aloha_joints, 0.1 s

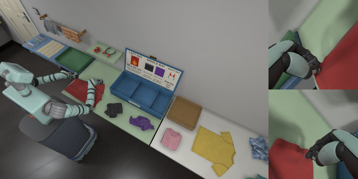R joints 34 14 -29 78 23 -76 61, 567 -111 43, 7 0 -100, 100 0 7, 0, tips 11 45 100, 17 37 101, 3 45 104. L joints 24 32 -37 97 30 -75 68, 503 187 33, 8 0 -100, -100 0 -8, 0, tips 11 -35 103, 17 -44 104, 5 -45 104. Torso joints 323. Base. Camera -81 -924 1385, 48 28 -83, 51 -86 1
[0.424, 0.564, -0.638, 1.691, 0.523, -1.307, 1.195, 0.00, 0.011, -0.035, 0.103, 0.017, -0.044, 0.104, 0.005, -0.045, 0.104, 0.589, 0.237, -0.512, 1.367, 0.404, -1.319, 1.059, 0.00, 0.011, 0.045, 0.100, 0.017, 0.037, 0.101, 0.003, 0.045, 0.104, 0.323, 0.000, 0.000, 0.000]

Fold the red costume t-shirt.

[0.423, 0.564, -0.637, 1.696, 0.524, -1.311, 1.196, 0.00, 0.017, -0.062, 0.088, 0.016, -0.026, 0.095, 0.004, -0.036, 0.099, 0.589, 0.236, -0.513, 1.368, 0.404, -1.320, 1.059, 0.00, 0.014, 0.051, 0.097, 0.018, 0.035, 0.101, 0.003, 0.041, 0.103, 0.323, 0.000, 0.000, 0.000]
